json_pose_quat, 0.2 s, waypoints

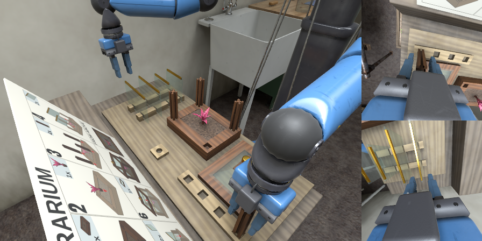R 529 -400 178, 1 15 -99, 100 -5 0, 33. L 596 192 110, 15 -1 -99, -4 -100 0, 42. Base. Camera 809 249 540, -48 -57 -67, -76 65 -2
{"right": {"position": [0.529, -0.400, 0.178], "rotation": [0.051, -0.721, -0.689, -0.054], "gripper": 0.033}, "left": {"position": [0.596, 0.192, 0.110], "rotation": [0.004, 0.997, -0.022, 0.074], "gripper": 0.042}, "base": [0.000, 0.000, 0.000]}

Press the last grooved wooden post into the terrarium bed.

{"left": {"position": [0.595, 0.193, 0.096], "rotation": [0.004, 0.997, -0.022, 0.075]}}
